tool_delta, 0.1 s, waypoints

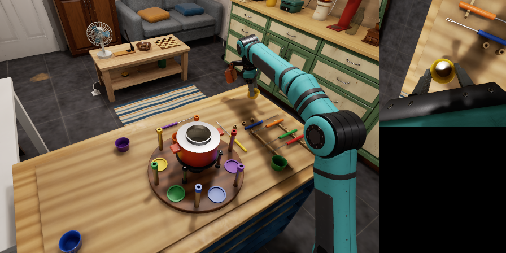R 336 635 956, 29 95 -13, -41 0 -91, 55. Camera 726, 2 68 73, 100 -3 0

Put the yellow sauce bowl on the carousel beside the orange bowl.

R479557472499502503490
